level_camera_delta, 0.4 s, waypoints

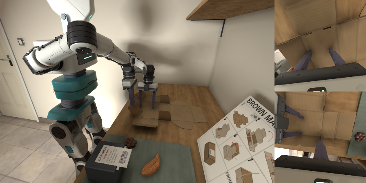R -33 396 700, 7 100 -1, -24 1 -97, 0. L 61 476 806, -4 99 -16, 95 -1 -32, 77. Base. Camera 493, -1 41 91, 100 1 0

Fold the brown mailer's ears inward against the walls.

R538503489500500503500 L498511501500500500501 B500500500
